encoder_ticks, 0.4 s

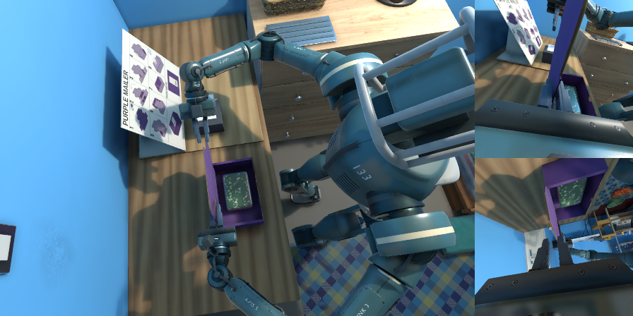R joints 61 52 -50 89 -64 78 -59, 501 -179 1014, 2 79 -62, -100 2 0, 16. L joints 76 44 -95 87 -16 45 -97, 495 43 955, -2 -96 -27, -100 2 -1, 9. Torso joints 376. Base. Camera 407 212 1822, -1 -35 -94, -99 15 -5
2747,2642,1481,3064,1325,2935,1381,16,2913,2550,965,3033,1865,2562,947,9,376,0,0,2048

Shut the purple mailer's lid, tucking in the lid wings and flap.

2652,2624,1505,2994,1374,2902,1252,0,2913,2551,965,3034,1865,2560,947,1,377,0,0,2048
